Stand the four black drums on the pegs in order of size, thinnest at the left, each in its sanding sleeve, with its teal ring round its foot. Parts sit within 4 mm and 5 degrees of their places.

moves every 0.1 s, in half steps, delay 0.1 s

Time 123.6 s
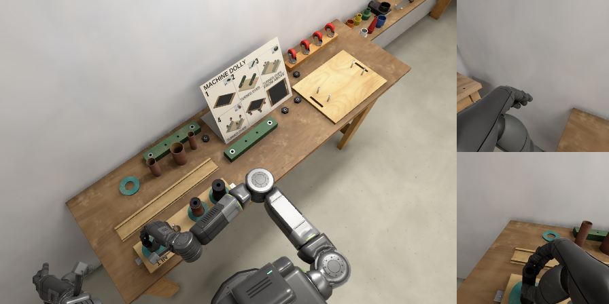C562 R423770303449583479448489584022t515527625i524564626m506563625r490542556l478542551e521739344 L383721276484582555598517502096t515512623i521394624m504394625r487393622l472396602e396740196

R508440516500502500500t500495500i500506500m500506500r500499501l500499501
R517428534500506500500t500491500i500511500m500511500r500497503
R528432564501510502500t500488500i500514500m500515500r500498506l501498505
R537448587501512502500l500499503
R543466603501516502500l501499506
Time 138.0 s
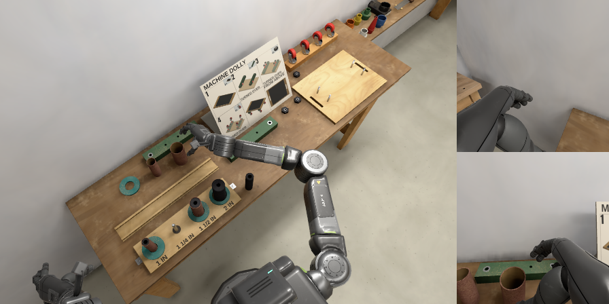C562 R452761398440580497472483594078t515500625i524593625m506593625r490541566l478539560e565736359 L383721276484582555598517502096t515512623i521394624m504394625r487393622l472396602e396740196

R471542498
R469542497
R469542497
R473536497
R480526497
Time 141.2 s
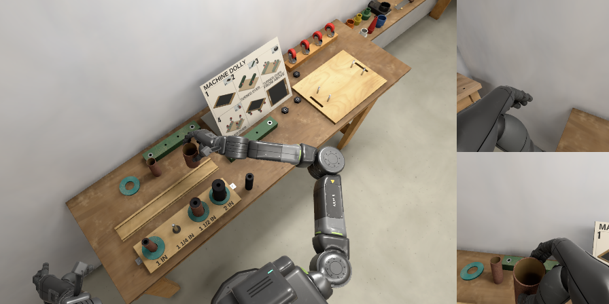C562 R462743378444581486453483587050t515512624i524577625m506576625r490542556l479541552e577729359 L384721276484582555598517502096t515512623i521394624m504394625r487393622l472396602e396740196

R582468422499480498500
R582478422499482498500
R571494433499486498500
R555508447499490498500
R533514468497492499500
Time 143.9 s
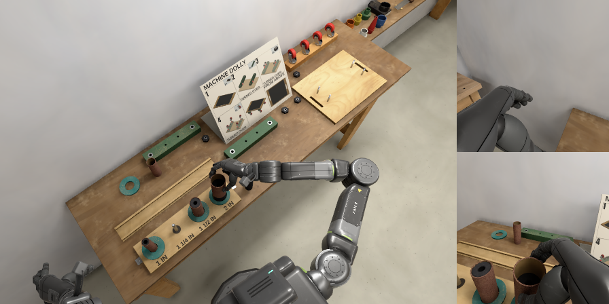C562 R485762356448581473438486577050t515512624i524577625m506576625r490543556l478542551e604736351 L384721276484582555598517502096t515512623i521394624m504394625r487393622l472396602e396740196

R502540499
R502526499
R502520499
R502512499
hold
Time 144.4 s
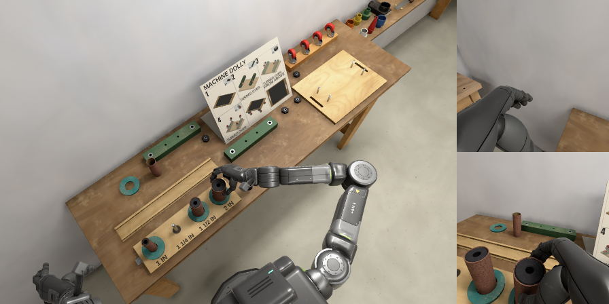C562 R485771356448581473438486577050t515512624i524577625m506576625r490543556l478542551e604740351 L384721276484582555598517502096t515512623i521394624m504394625r487393622l472396602e396740196

hold
Rt501512499i499493499
Li501500500r500508501l500501501
Li502500500m501500500r500538496l502520507
Li502500500m502500500r502563471l505552498
Lr502554450l507562471
Lr502527451l505541452
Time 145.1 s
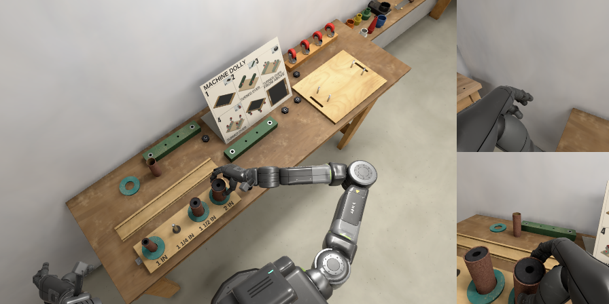C562 R485771356448581473438485577050t516512624i524577625m506576625r490543556l478542551e604740351 L384721276484582555598517502096t515512623i523395624m505394625r487433616l474420609e396740196

Lr501505473
Ll500500485
Lr500499497l501500498
Rt500506500i499496500m500497500 L502504512498502501500t500499500i500503501l501500497e499498503
Rt499500500i500499500m500499500 L504514533496506501500t500491502i500507502m500505500r500499498e497496514
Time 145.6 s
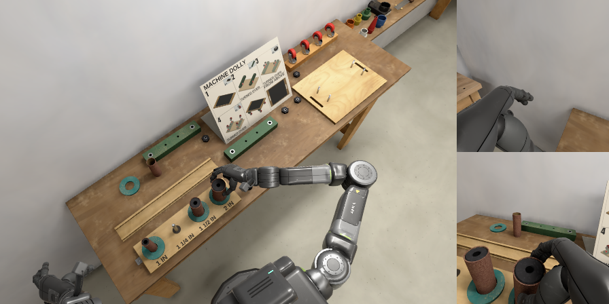C562 R485771356448581473438485577050t516512624i524577625m506576625r490543556l478542551e604740351 L384721276484582555598517502096t515512623i523394624m506394625r490460567l479461563e396740196

R502498499t500499500i500501500m500501500 L506526560492514501500t500498501i501503501m500502500e493500533
Rt500498500i500502500m500502500 L506538583488520502500t500499501m500503500l500500499
R500486500t500498500i500502500m500502500 L505544599484526504500r500500501
R500470500t500497500i500502500m500503500 L505550605481530505500i500499500
R505444509500504500500t500493500i500508500m500510500r500500503l500499503 L505548605479532506500
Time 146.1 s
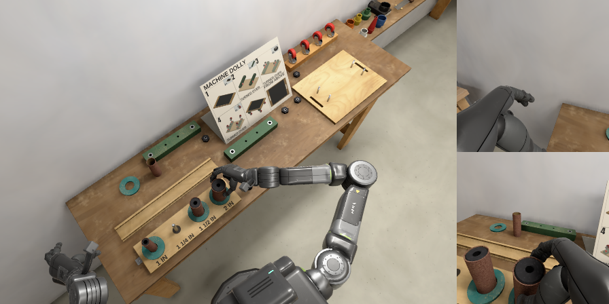C562 R485771356448581473438486577055t516510624i524580625m506578625r490543556l478542551e604740351 L385729291490586550598519488096t515509624i524398626m506397625r490459566l479461560e395741206

R516422524500514500500t500491500i500511500m500512500r500499503 L507546602479532508500
R527408543502524499500t499494500r500498507l501498506 L507544598481534507500
R535408557502534499500t499498500r500499504l500499503 L506542596481534505500
R539416564502540499500l500500503e507464495 L506542594481534505500
R539426569502542499500t500501500r500500502l500500502 L506542596479534506500
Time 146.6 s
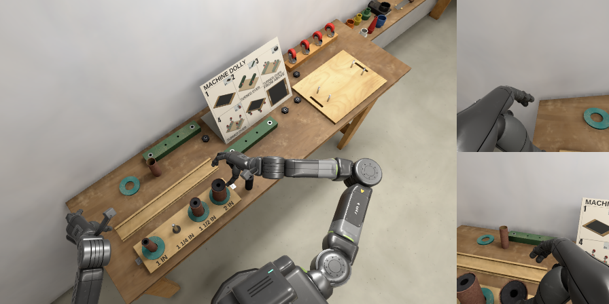C562 R489753364445582482450485585075t515501624i524591625m506591625r490541562l478540556e606734350 L386741316498594535589518458096t515508624i524398625m506398625r490459566l479461560e395745224

R539434569502542499500 L506544596479534506500
R538438567502542499500r500500502 L505544599479534506500
R538440567502542499500r500500502l501500501 L506546600481534505500
R539442569502542499500 L506546600481534507500
R540440572504542499500 L507548602483532506500
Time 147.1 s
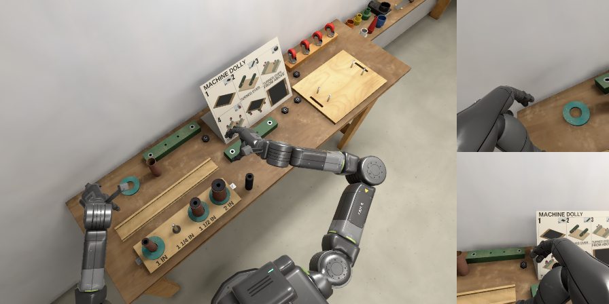C562 R498737382443582503483485597074t515502624i524591625m506591625r490541564l478540558e605727350 L387753340501599517572511431096t515509624i524398625m506398625r490459566l479461560e400744245

R542436578504542499500r500499501l500499501 L507548604483528506500
R541442574502536499500 L506544594486524503500
R534452562502526499500 L505534575491518504500
R523468538502516499500 L502520546494510502500
R510482515 L501506519
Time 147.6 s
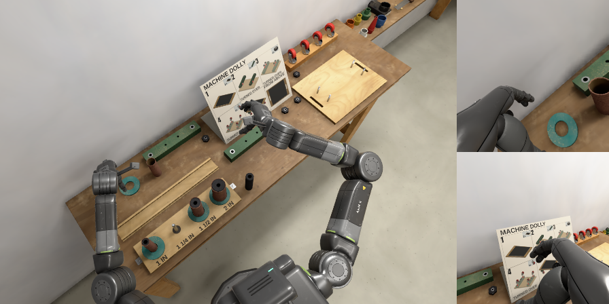C562 R508723401447582521514484598074t515502624i524591625m506591625r490540566l478539560e601722352 L389765364500600502554502416096t515509624i524398625m506398625r490459566l479461560e412740267

hold
hold
hold
L499498498
hold
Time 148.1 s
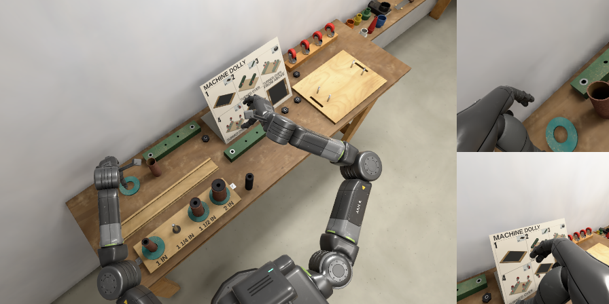C562 R510721404448582524517483597074t515502624i524591625m506591625r490540566l478539560e600721352 L389766366499600501552502415096t515509624i524398625m506398625r490459566l479461560e415739270

R499498496
R498498494
hold
hold
hold
L501524497
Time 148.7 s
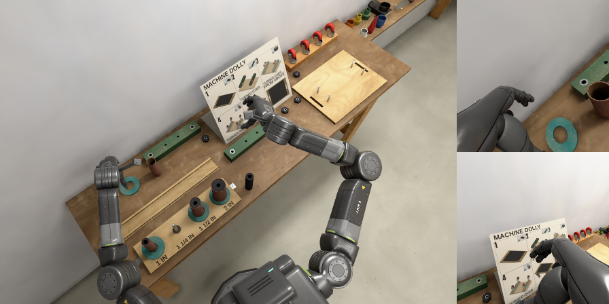C562 R510721404448582524517483597074t515502624i524591625m506591625r490540566l478539560e600721352 L389766367499600501552502415096t515509624i524398625m506398625r490459566l479461560e415739270

L501554497
L499586498e503554492
L500598500
L502602499
L500590500
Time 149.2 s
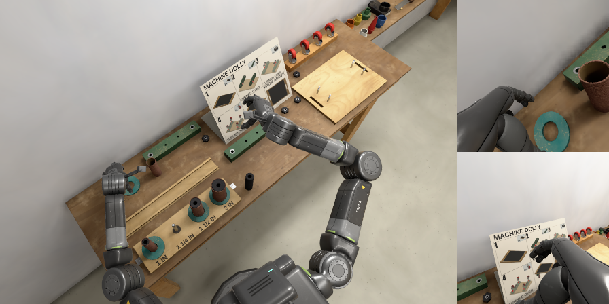C562 R509721404448582524517483597074t515502624i524591625m506591625r490540566l478539560e600721352 L389783367499600501552501415096t515509624i524398625m506398625r490459566l479461560e415747269

L499566498
L499544498
L499520496
hold
hold
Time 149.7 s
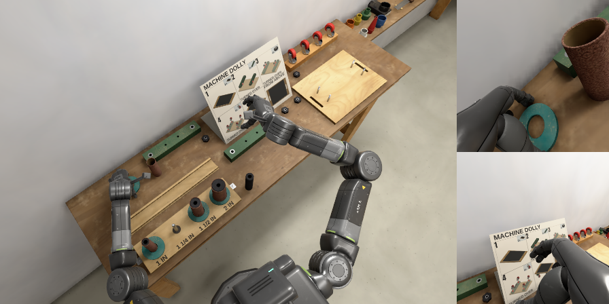C562 R510721404448582524517483597074t515502624i524591625m506591625r490540566l478539560e600721352 L389796367499600502552502415096t515509624i524398625m506398625r490459566l479461560e416754268

Lm501500500
hold
Lt500493501i500504500m500506500
Lt500487500i500509500m500511500
Lt500487500i500510499m500513500
Lt500488500i500510499m500511500
L499500498t500497501i500499500m500501500
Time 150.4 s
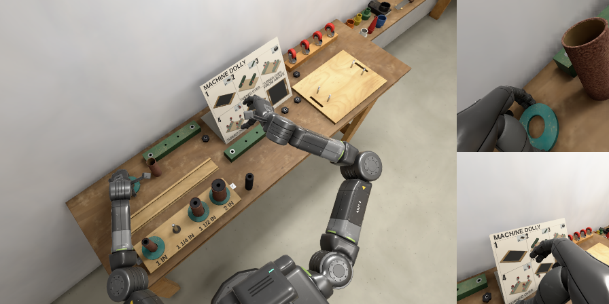C562 R510721404448582524517483597074t515502624i524591625m506591625r490540566l478539560e600721352 L389796367499600501552502415080t515501624i524406625m506406625r490459566l479461560e416754268

Lt500493501i499501501m500504500r500500499l500500499
Lt500488501i499503501m500505500r500500497l501500497
L501500497t500486501i499505501m500506500
L501488497t500485501m500507500r500500497
L503466497r500500497l501500497
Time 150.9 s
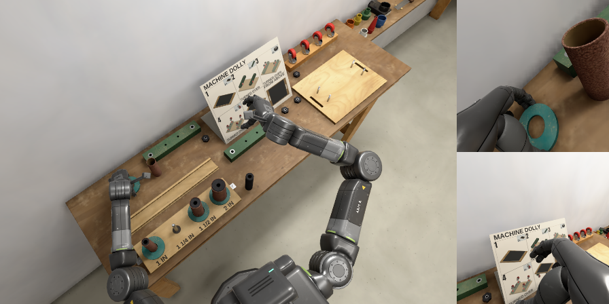C562 R510721404448582524517483597074t515502624i524591625m506591625r490540566l478539560e600721352 L389796367499600501552501415080t515501624i523407626m506406625r490460564l479461557e416754268

L512436487503500501500t500487501i500505500m500508500
L528414472r500500497
L549412454r500500497l500500498
L565420441e469496458
L576436431r500499497l500499498
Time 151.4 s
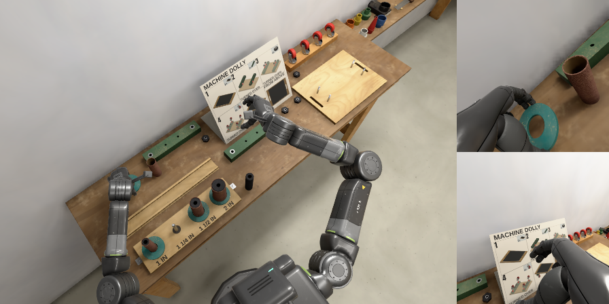C562 R510721404448582524517483597074t515502624i524591625m506591625r490540566l478539560e600721352 L396779361498600502552503415079t515500624i524407625m506406625r490460559l479461554e411750263

L583450426
L586462423
L589470419
L591476419r499499499l500499499e488508473
L591482419e492510479
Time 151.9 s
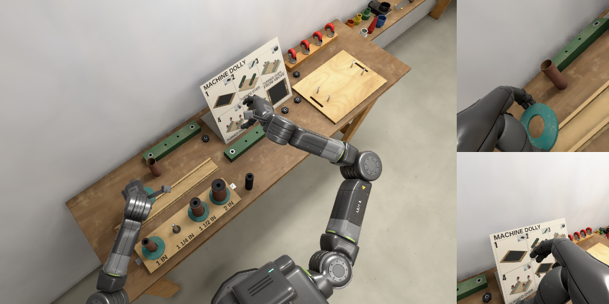C562 R510721404448582524517483597074t515502624i524591625m506591625r490540566l478539560e600721352 L417769343498600503552503415079t515500624i524407625m506406625r490459557l479460552e405751252

L591488419e494512485
L593496418r500499499l500499500e493496488
L585504425e491486488
L570510437e489474489
L550526456e492484490
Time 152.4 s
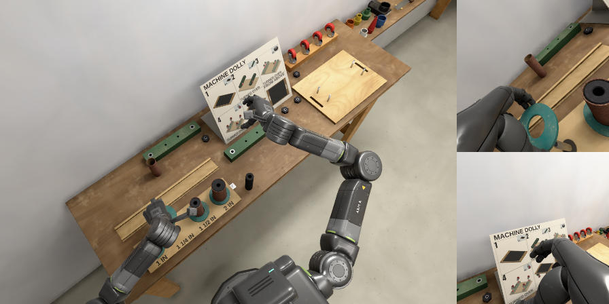C562 R510721404448582524517483597074t515502624i524591625m506591625r490540566l478539560e600721352 L438768324498600503552503415079t515500624i524407625m506406625r490458556l478458551e403751248

L526546477
L508562493
L499570498
L499566498
L499560496
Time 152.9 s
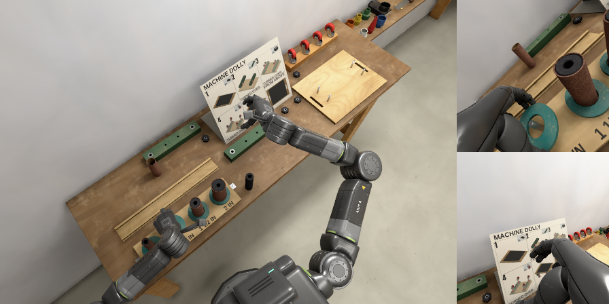C562 R509721404448582524517483597074t515502624i524591625m506591625r490540566l478539560e600721352 L443781320499600502552502415079t515500624i524407625m506406625r490458556l478458551e402753245

L500544496
L501522497
hold
hold
L499498498
hold
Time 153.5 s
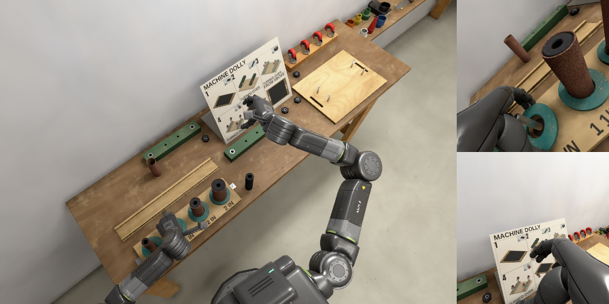C562 R510721404448582524517483597074t515502624i524591625m506591625r490540566l478539560e600721352 L443789320499600502552502415079t515500624i524407625m506406625r490458556l478458551e402758242

hold
L499496496
hold
L499496496
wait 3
L502504499
L503508501
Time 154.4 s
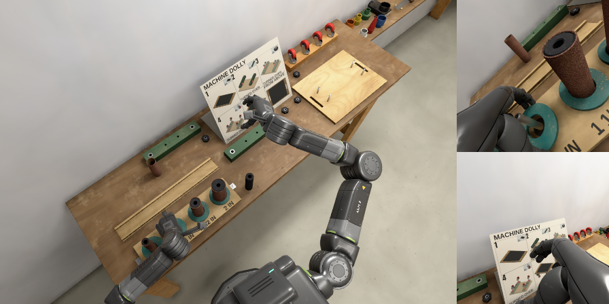C562 R510721404448582524517483597074t515502624i524591625m506591625r490540566l478539560e600721352 L443789320499600502552502415079t515500624i524407625m506406625r490458556l478458551e402757242

L502512499
L502510499
hold
hold
L499502496
hold
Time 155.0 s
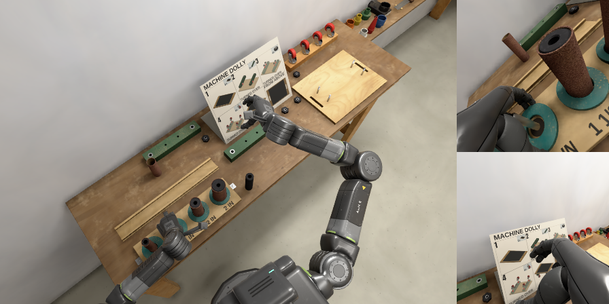C562 R510721404448582524517483597074t515502624i524591625m506591625r490540566l478539560e600721352 L443791321499600502552502415079t514501624i524407625m506406625r490458556l478458551e402758242

hold
Lt500493500i500502500m500504500
L499500498t499500500i500501500m500501500
L501498497t500501500i500499500m500499500
L500494496t500502500i500498500m500498500
L500480496t500502500i500497500m500497500
L499462496t500502500i500497500m500497500
L499434498t500505500i500496501m500494500r500500503l501502502
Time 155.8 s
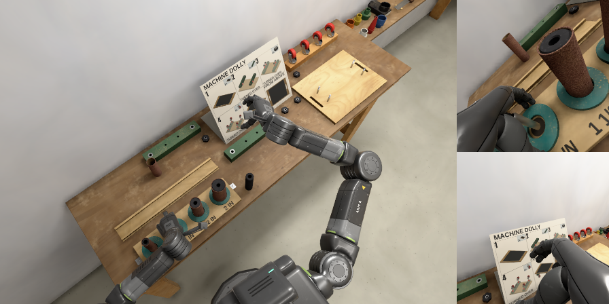C562 R509721404448582524517483597074t515502624i524591625m506591625r490540566l478539560e600721352 L443790320499600502552502415084t514503624i524405625m506404625r490458556l478458551e402758242

L502410499502500499500r500501504l501502503
L515396505505498496500i500496500r500503504l501502506
L531396514509496495500r500501505e506436545
L557408526514492491500r500501505l500501503e515426556
L575428536517488489500r500500504l500500502e524428564
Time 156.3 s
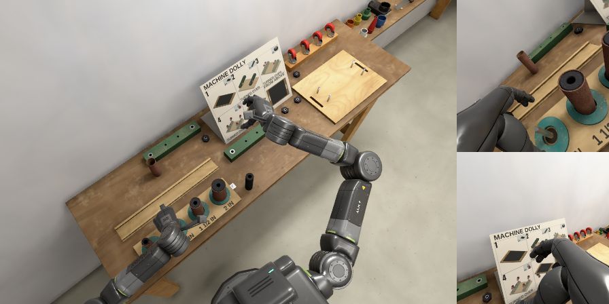C562 R509721404448582524517483597074t515502624i524591625m506591625r490540566l478539560e600721352 L446769322501600505553504416096t514508624i524398626m506398625r490460561l479461556e402747249

L588446541520486486500t501500500l500500502e536434568
L594460544522486485500r500500502e543450569
L596470545524486484500r500500501e549454567
L599480546526486484500e559472572
L599486548526486484500e564468568
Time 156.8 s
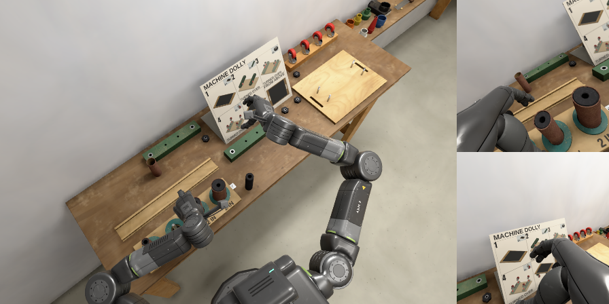C562 R510721404448582524517483597074t515502624i524591625m506591625r490540566l478539560e600721352 L468756333510597522563511423096t515508624i524398625m506398625r490460566l479461559e411732266

L601492547523486483500e569460564
L599496546524486484500e576454559
L601504545524486484500e584462558
L599510546522486485500e590474556
L594516544518488487500e591474549
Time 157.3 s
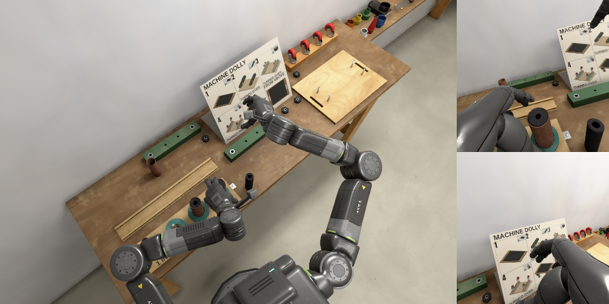C562 R510721404448582524517483597074t515502624i524591625m506591625r490540566l478539560e600721352 L493755346518588543574517435096t515508624i524398625m506398625r490460566l479461559e429722281

L575526534514492491500e576486537
L549526522511496494500
L524520508
L507506502
hold
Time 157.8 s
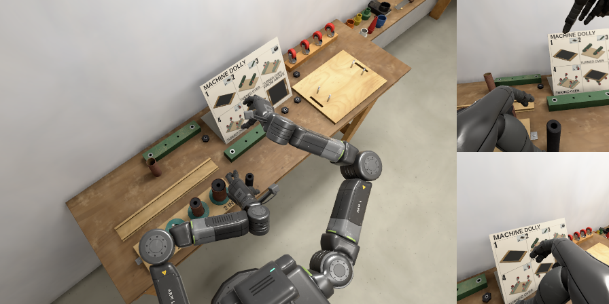C562 R510721404448582524517483597074t515502624i524591625m506591625r490540566l478539560e599721352 L510760355521582554579518442096t515508624i524398625m506398625r490460566l479461559e445720290

hold
hold
L505512509t500493500i500504500m500506500
L510526520502498499500t500487500i500509500m500512500
L512540527t500487500i500510499m500512500
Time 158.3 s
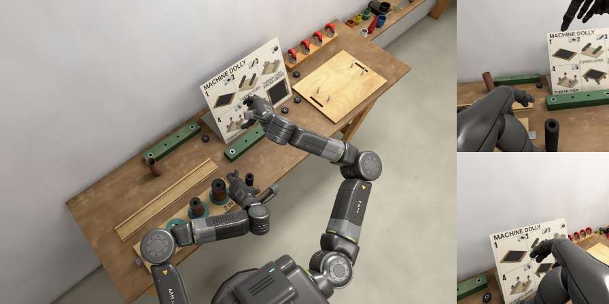C562 R510721404448582524517483597074t515502624i524591625m506591625r490540566l478539560e599721352 L511762356522582554579517441089t515504624i524401626m506401625r490460566l479461559e445721290

L513542529t500488500i500510499m500512500
L512544527t500494500i500511500m500510500e519544512
L511538524t500494500i500506500m500505500e517554511
L506528517i500506500m500504500e514544508
L504518511t500496500i500501500m500501500
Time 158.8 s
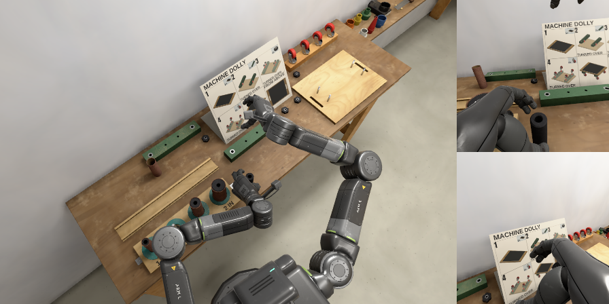C562 R510721404448582524517483597074t515502624i524591625m506591625r490540566l478539560e599721352 L514773364521581554580518442059t515490624i524416625m506417625r490460566l479461559e451730293

L501506504500500500500t500499500i500502500m500502500
L502502499t500497500i500502500m500502500
Lt499500500i500501500m500501500
hold
Lt500501500
Lt500495500i500506500m500506500
Lt500489500i500511500m500511500
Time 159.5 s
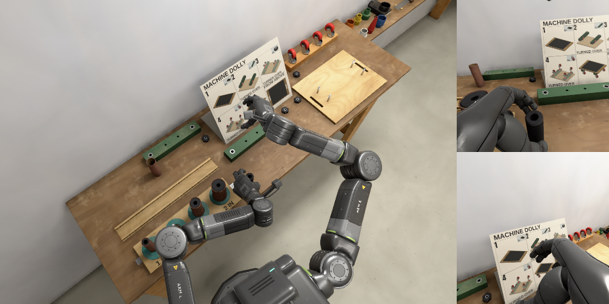C562 R510721404448582524517483597074t515502624i524591625m506591625r490540566l478539560e599721352 L514775365521581554580517442054t515487624i524419625m506419625r490460566l479461559e452733294

Lt500488500i500512500m500512500
Lt500489500i500512500m500512500
Lt500490500i500510500m500507500
Lt500498500i500505500m501500500
Lt500496499i499501500m500502499
